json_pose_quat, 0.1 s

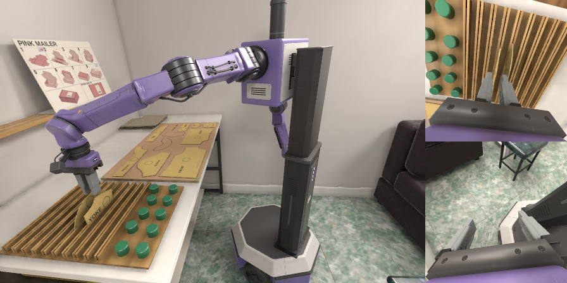R -79 -293 466, -65 14 -75, -1 98 19, 94. L 307 770 917, 0 0 -100, 87 50 0, 20. Base. Camera -329 927 1286, 58 -70 -41, -79 -62 -7
{"right": {"position": [-0.079, -0.293, 0.466], "rotation": [0.343, 0.040, -0.934, -0.089], "gripper": 0.094}, "left": {"position": [0.307, 0.770, 0.917], "rotation": [0.001, 0.499, 0.866, 0.001], "gripper": 0.020}, "base": [0.000, 0.000, 0.000]}

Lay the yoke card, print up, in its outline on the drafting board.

{"left": {"position": [0.307, 0.770, 0.894], "rotation": [0.001, 0.500, 0.866, 0.002]}}
